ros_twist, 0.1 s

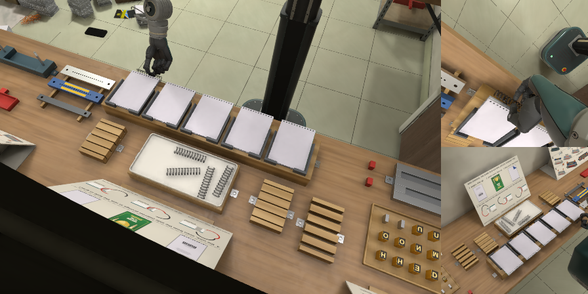R 360 -420 49, 91 5 -42, -42 5 -90, 2, tips 18 33 107, 18 57 109, 6 43 69, -10 41 61, -22 40 56. Base. Camera 935 83 817, -46 -18 -87, -38 93 1

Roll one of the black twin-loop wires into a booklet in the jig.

twist: {linear: {x: 0.009, y: -0.001, z: 0.001}, angular: {x: 0.00, y: 0.00, z: 0.00}}
gripper: {position: 0.000}
thumb: {thumb_x: 0.000, thumb_y: 0.000, thumb_z: 0.000}
index: {index_x: 0.000, index_y: 0.000, index_z: 0.000}
middle: {middle_x: 0.000, middle_y: 0.000, middle_z: 0.000}
ring: {ring_x: 0.000, ring_y: 0.000, ring_z: 0.000}
little: {little_x: 0.000, little_y: 0.000, little_z: 0.000}
cmd_vel: {linear: {x: 0.000, y: 0.000}, angular: {z: 0.00}}
